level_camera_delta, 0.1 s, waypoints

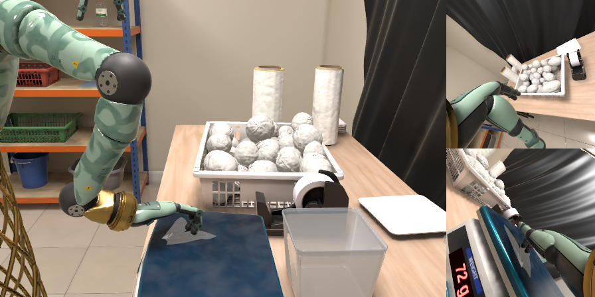R -75 400 661, 43 90 9, 80 -43 41, 0, tips 54 80 67, 19 67 88, 4 70 93. L -257 16 932, 0 100 0, -68 0 -73, 81, tips 13 10 103, 18 -89 104, 3 -89 105. Camera 502, 0 32 95, 100 -1 0

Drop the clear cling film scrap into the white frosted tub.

R498507499499501501500i500499500m500500500 L500500500500500500500
